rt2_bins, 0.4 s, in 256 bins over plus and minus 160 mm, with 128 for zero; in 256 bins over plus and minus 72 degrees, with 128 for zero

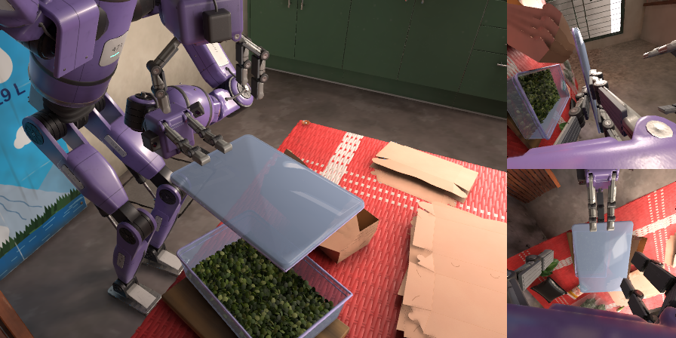R 558 -300 1134, 0 0 -100, 58 81 0, 128. L 521 -249 979, 94 -33 5, -5 2 100, 7. Camera 880 -789 1459, -35 70 -62, 89 45 0

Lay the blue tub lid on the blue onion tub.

0 128 128 128 128 128 128 0 123 85 100 128 128 123 255
